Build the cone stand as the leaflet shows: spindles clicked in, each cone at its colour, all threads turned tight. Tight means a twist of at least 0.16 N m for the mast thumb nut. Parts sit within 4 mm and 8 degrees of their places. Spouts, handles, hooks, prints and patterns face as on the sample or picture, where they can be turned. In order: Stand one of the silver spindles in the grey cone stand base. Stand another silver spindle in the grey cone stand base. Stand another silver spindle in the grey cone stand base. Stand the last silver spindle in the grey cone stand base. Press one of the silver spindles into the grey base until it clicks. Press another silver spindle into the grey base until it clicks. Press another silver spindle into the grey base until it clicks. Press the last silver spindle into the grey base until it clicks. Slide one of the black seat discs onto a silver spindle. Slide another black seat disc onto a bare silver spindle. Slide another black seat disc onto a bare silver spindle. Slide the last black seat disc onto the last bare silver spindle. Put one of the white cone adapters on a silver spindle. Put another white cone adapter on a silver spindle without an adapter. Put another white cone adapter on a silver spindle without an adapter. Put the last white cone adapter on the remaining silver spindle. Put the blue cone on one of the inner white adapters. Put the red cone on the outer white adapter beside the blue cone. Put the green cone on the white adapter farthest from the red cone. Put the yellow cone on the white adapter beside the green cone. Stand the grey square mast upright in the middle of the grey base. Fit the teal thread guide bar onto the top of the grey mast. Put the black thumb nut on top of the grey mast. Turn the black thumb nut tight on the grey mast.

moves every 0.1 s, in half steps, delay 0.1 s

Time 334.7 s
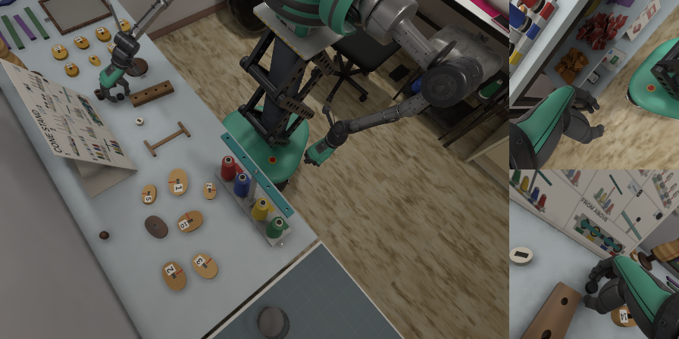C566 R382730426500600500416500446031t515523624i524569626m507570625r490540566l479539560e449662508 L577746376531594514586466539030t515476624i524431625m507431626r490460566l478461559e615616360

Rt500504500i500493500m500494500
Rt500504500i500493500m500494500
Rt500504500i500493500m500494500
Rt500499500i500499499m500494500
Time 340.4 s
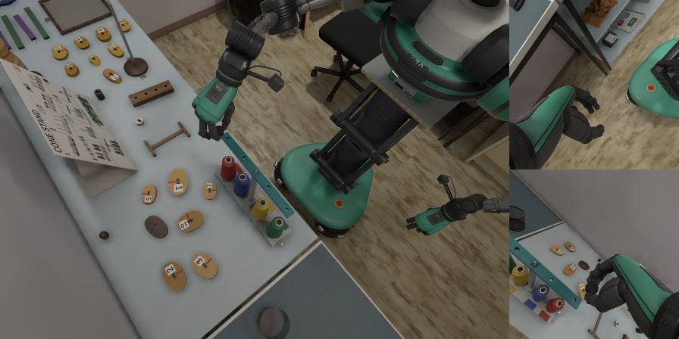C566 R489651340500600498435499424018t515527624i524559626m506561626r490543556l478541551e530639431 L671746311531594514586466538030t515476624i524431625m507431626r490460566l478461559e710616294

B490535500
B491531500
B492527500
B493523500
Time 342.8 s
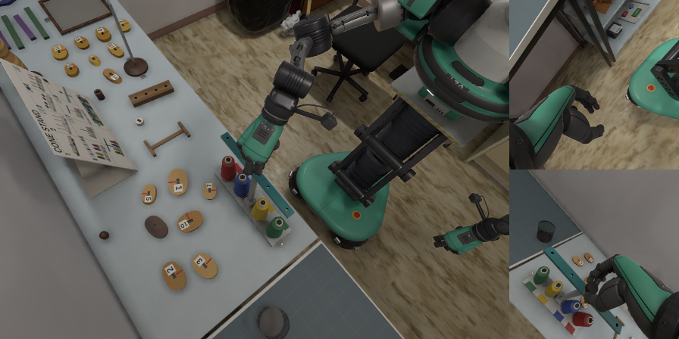C566 R511654322500600500442500419018t516527624i524559626m506561626r490543556l478541551e547639416 L689746298531594514586466538030t515476624i524431625m507431626r490460566l478461559e726616282

hold
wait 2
R496508499t500516496i497491497
R491514498
R491516498
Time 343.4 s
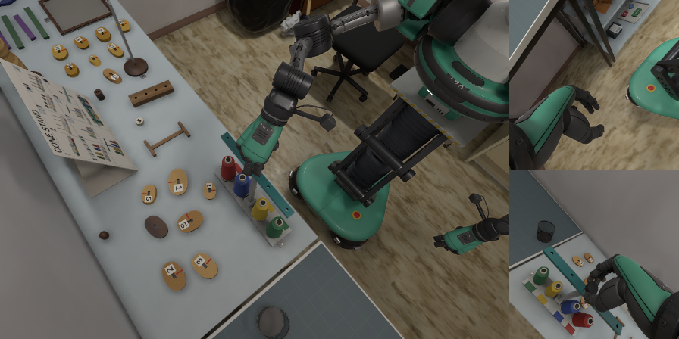C566 R510655321500600500442500419018t516527625i523559626m506561626r490543556l478541551e547640416 L689746298531594514586466538030t515476624i524431625m507431626r490460566l478461559e726616282

R496512499
R500510500
R500508500
R500506500
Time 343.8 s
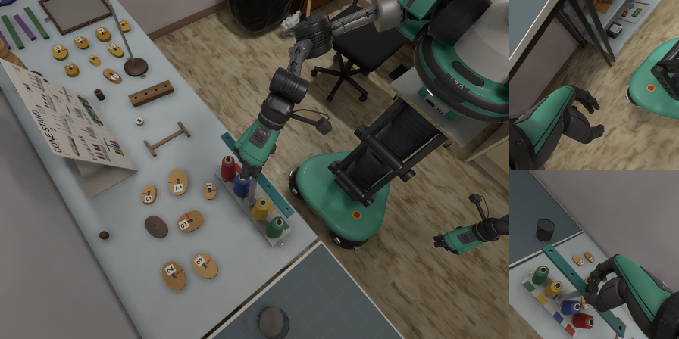C566 R509658321500600500442500419018t515527625i523559626m506561626r490543556l478541551e548641416 L689746298531594514586466538030t515476624i524431625m507431626r490460566l478461559e726616282

R500506500
hold
hold
hold
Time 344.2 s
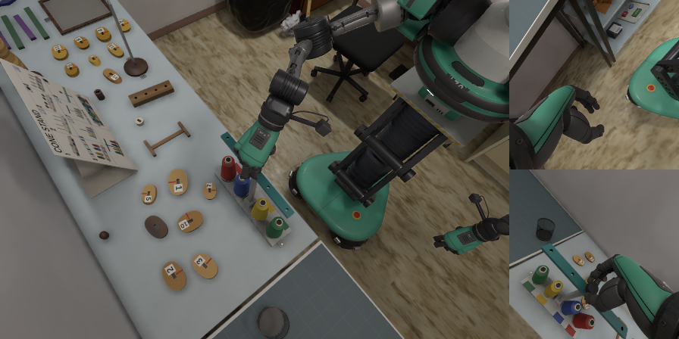C566 R509659321500600500442500419018t515527625i523559626m506561626r490543556l478541551e548641416 L689746298531594514586466538030t515476624i524431625m507431626r490460566l478461559e726616282

hold
hold
R500498502
hold
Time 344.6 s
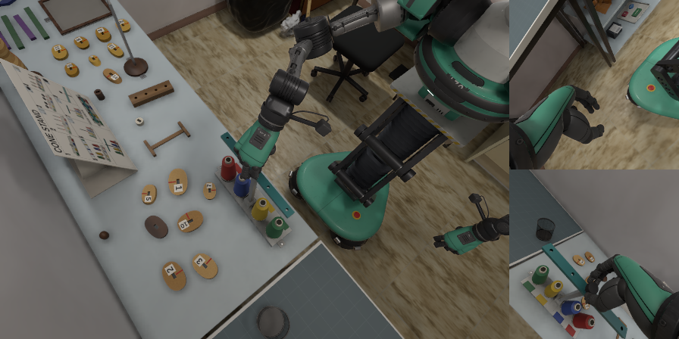C566 R509659321500600500442500419018t515527625i523559626m506561626r490543556l478541551e548641416 L689746298531594514586466538030t515476624i524431625m507431626r490460566l478461559e726616282

hold
hold
hold
hold
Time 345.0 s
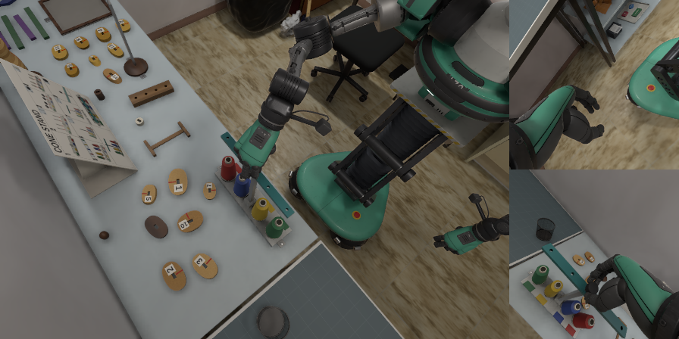C566 R509658321500600500442500419018t515527625i523559626m506561626r490543556l478541551e548641416 L689746298531594514586466538030t515476624i524431625m507431626r490460566l478461559e726616282

hold
R500502500t500510498i499495499m500496498
R500504500t500502500i500499500m500499500
R500504502500506500500t500499500i500501500m500501500
R500502502500518500500
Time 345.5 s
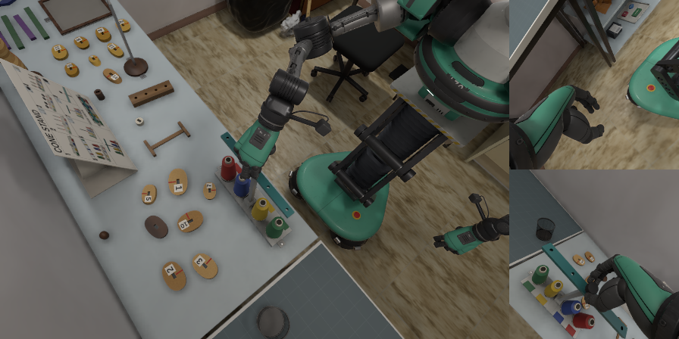C566 R509659321500600500441500419020t515526625i523560626m506562626r490543556l478541551e548641416 L689746298531594514586466538030t515476624i524431625m507431626r490460566l478461559e726616282

R500500502500550500500
R500500500500584500500
R500498500500604502500
R500498500500608502500
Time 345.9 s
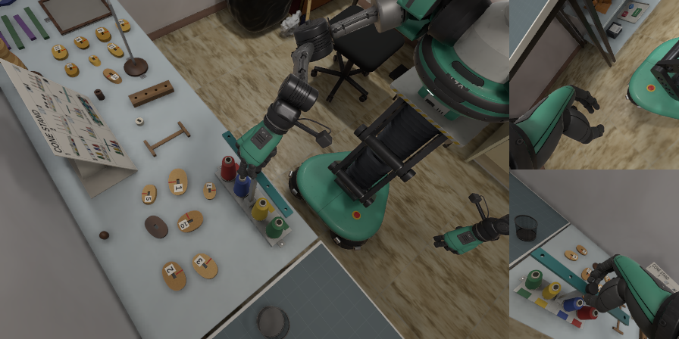C566 R509659322501600500414500449022t515525625i523561626m506563626r490543556l478541551e550642410 L689746298531594514586466539030t515476624i524431625m507431626r490460566l478461559e726616282

R500498500502610502500t501502500
R500498502502602502500
R502498502502568502500m500498500e516478443
Rt500501500m500497499
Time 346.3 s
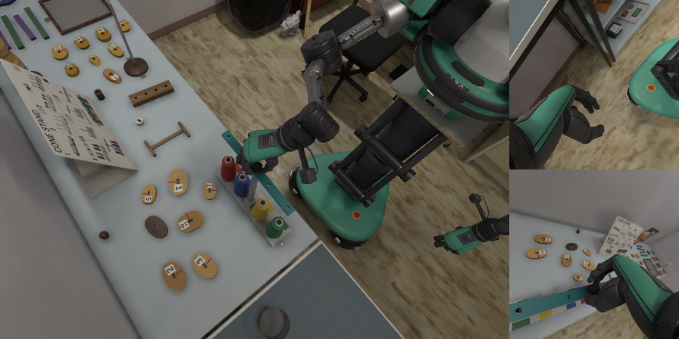C566 R509659322500600500401500517021t516526625i523561626m507564626r490543556l478541551e554639395 L689746298531594514586466538030t515476624i524431625m507431626r490460566l478461559e726616282

hold
hold
hold
R500498500t499496499i500505500m499503499
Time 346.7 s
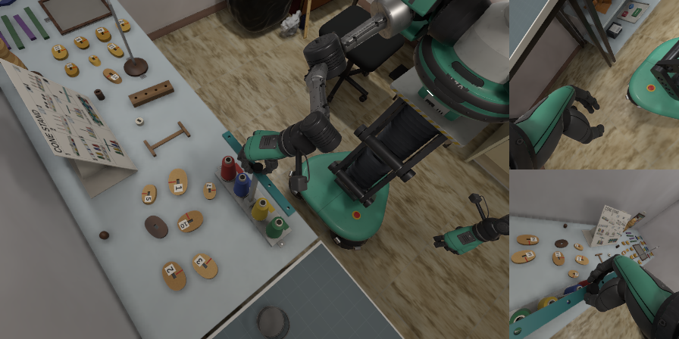C566 R509659322500600500403500523021t516526625i523561626m507563626r490543556l478541551e554638395 L689746298531594514586466538030t515476624i524431625m507431626r490460566l478461559e726616282

Rt499495499i500509499m499506498r500500503l500499504
Rm499506498r500499504l500499503
Rt499500500m500504500r500498507l501498504
Rt500503500i500501500l501499504
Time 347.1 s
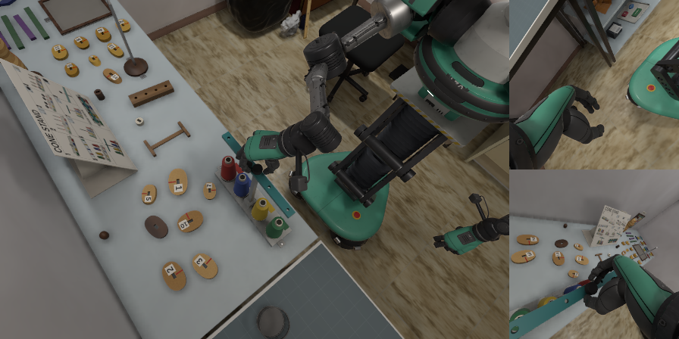C566 R509659322500600500403500522032t515521624i523569625m506569624r490542559l478540554e554638395 L689746298531594514586466538030t515476624i524431625m507431626r490460566l478461559e726616282

Rr500500503l501499504
Rr500500502l500500503
Rr500500502
Rl500500501
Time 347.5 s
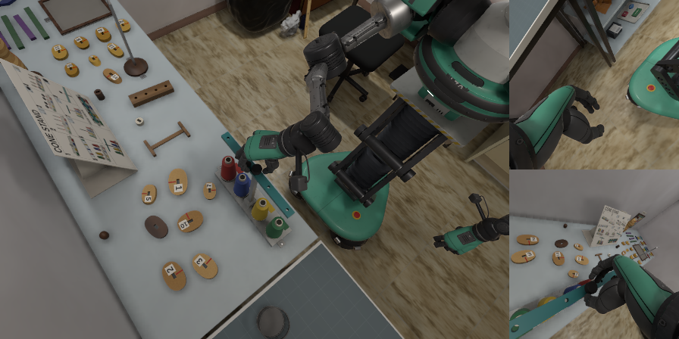C566 R509659322500600500403500522029t515525624i523569625m506569625r490541564l479539558e554638395 L689746298531594514586466538030t515476624i524431625m507431626r490460566l478461559e726616282

Rr500499501
Rr500499501
hold
hold
R500500500500460500500t500499500i501502500m500501500
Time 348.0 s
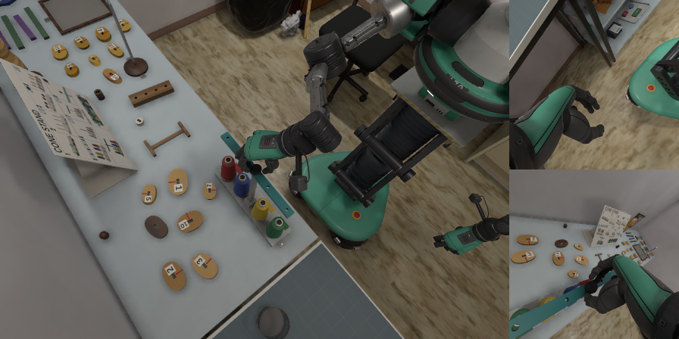C566 R509659322500600500403500522029t515525624i523569625m506569625r490540566l479539559e554638395 L689746298531594514586466538030t515476624i524431625m507431626r490460566l478461559e726616282

R498500500500418500500
R498502502500396498500
R498500502498392498500
R500500500498392498500e482504574
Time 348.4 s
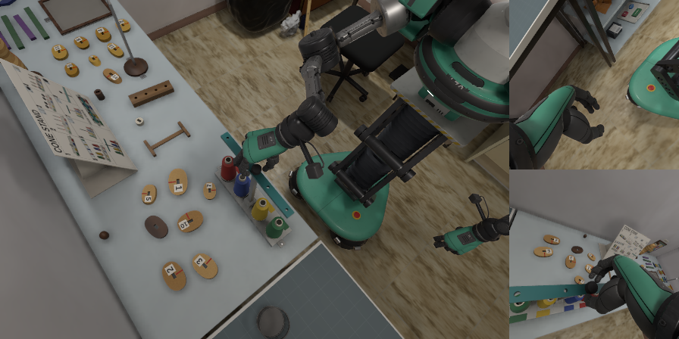C566 R509659322500600501405500470032t515524624i524571625m506570625r490540566l479539559e550642409 L689746298531594514586466538030t515476624i524431625m507431626r490460566l478461559e726616282

R500500500498392500500
R500498500498392498500
R500498500498392498500
R500498500498392498500
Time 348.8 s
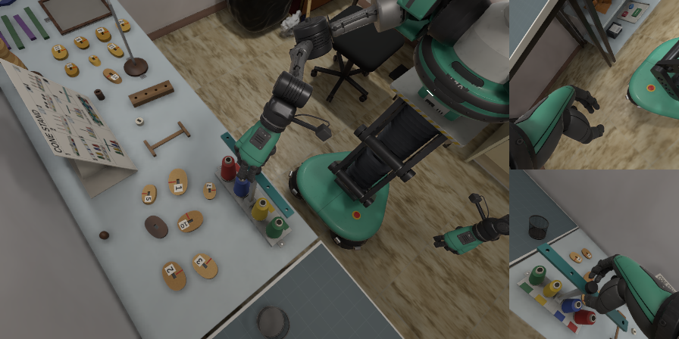C566 R509660322500600501450501413032t515524624i524571625m506570625r490540566l479539559e547640417 L689746298531594514586466538030t515476624i524431625m507431626r490460566l478461559e726616282

R500498500498392498500
R498498500498392498500
R500498498498400498500
R502498498496434499500
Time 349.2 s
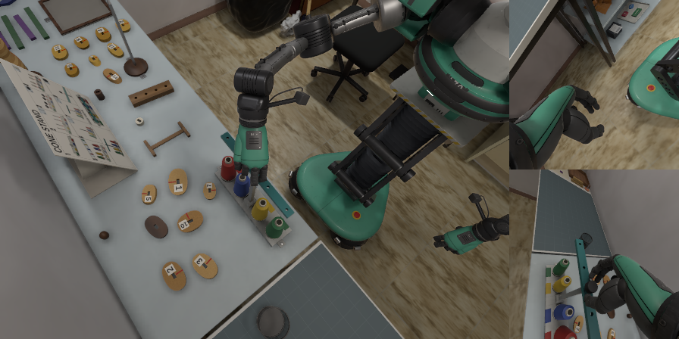C566 R509660322500600501522501402032t515524624i524571625m506570625r490540566l479539559e547633407 L689746298531594514586466538030t515476624i524431625m507431626r490460566l478461559e726616282

R502498500498472500500
hold
hold
hold
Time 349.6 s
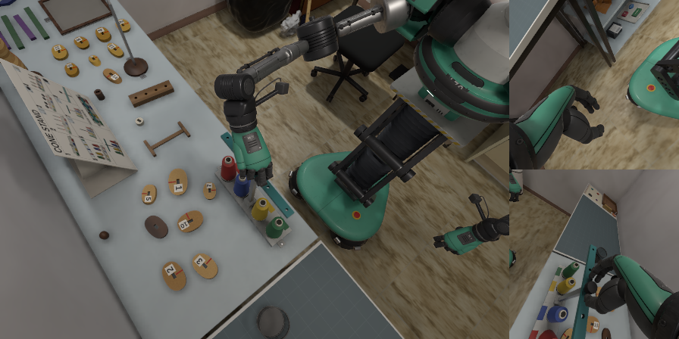C566 R509659322500600500541500409032t515524624i524571625m506570625r490540566l479539559e547631404 L689746298531594514586466538030t515476624i524431625m507431626r490460566l478461559e726616282

hold
hold
R498500498
hold
R500500500
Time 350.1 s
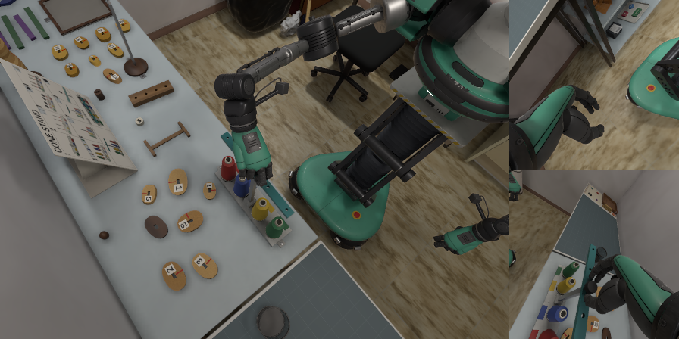C566 R509659322500600500541500409032t515524624i524571625m506570625r490540566l479539559e547631404 L689746298531594514586466538030t515476624i524431625m507431626r490460566l478461559e726616282

hold
hold
hold
R500500500500506500500t500504500i500495500m500496500
R500500500500512500500
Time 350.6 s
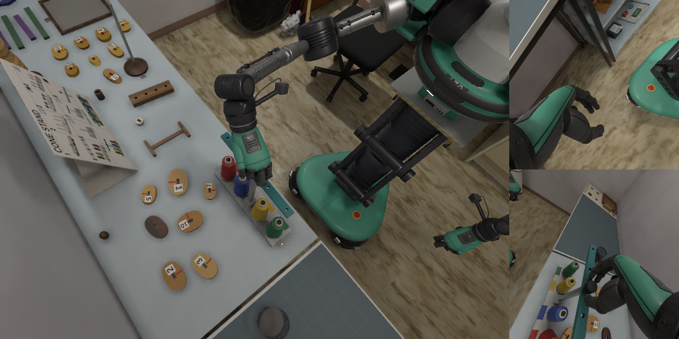C566 R509660322500600500541500409032t515524624i524571625m506570625r490540566l479539559e547631404 L689746298531594514586466538030t515476624i524431625m507431626r490460566l478461559e726616282

R500500502500524500500t500504500i500495500m500496500
R500498502500538500500t500503500i500495500m500496500
R500500502500570500500t500503500m500496500
R500500502502598502500t501505499i499497499m500498499
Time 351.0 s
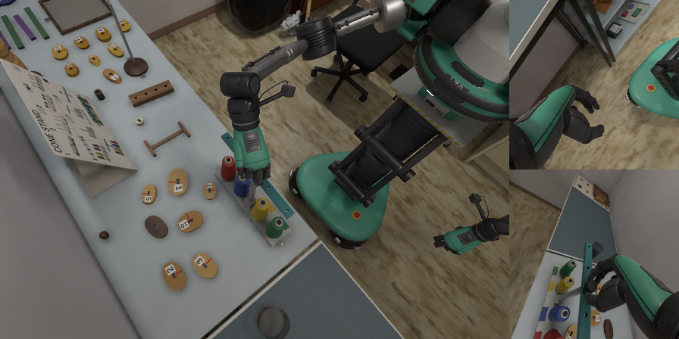C566 R509660322500600500521500402022t515528624i524565626m506565625r490540566l479539559e547636411 L689746298531594514586466538030t515476624i524431625m507431626r490460566l478461559e726616282

R502502502502614500500t502522493i498490496m500492496r500500498l500500498
R502502500500616500500t505535485i497484494m500486493r500500497l501500497
R502500498498616500500t505532486
R500500498500618502500t505531486i497483494m499485494r500500497l501501497
